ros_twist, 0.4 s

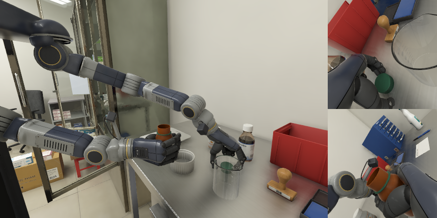R 532 162 137, 64 77 0, 77 -64 0, 0, tips 16 32 120, 22 51 124, 5 44 120, -11 45 119, -26 58 107. L 694 216 14, 0 1 -100, -100 -1 0, 59, tips 15 -10 124, 24 -83 125, 6 -84 125, -10 -40 66, -22 -39 59. Camera 591 -276 344, -21 95 -25, 98 21 -3

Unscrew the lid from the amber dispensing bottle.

right_twist: {linear: {x: 0.000, y: 0.000, z: 0.000}, angular: {x: 0.00, y: 0.00, z: 0.00}}
right_gripper: {position: 0.000}
right_thumb: {thumb_x: 0.000, thumb_y: 0.000, thumb_z: 0.000}
right_index: {index_x: 0.000, index_y: 0.000, index_z: 0.000}
right_middle: {middle_x: 0.000, middle_y: 0.000, middle_z: 0.000}
right_ring: {ring_x: 0.000, ring_y: 0.000, ring_z: 0.000}
right_little: {little_x: 0.000, little_y: 0.000, little_z: 0.000}
left_twist: {linear: {x: -0.003, y: 0.000, z: 0.089}, angular: {x: 0.00, y: 0.00, z: 0.00}}
left_gripper: {position: 0.058}
left_thumb: {thumb_x: 0.000, thumb_y: 0.000, thumb_z: 0.000}
left_index: {index_x: 0.000, index_y: 0.000, index_z: 0.000}
left_middle: {middle_x: 0.000, middle_y: 0.003, middle_z: 0.001}
left_ring: {ring_x: 0.000, ring_y: 0.000, ring_z: 0.000}
left_little: {little_x: 0.000, little_y: 0.000, little_z: 0.000}
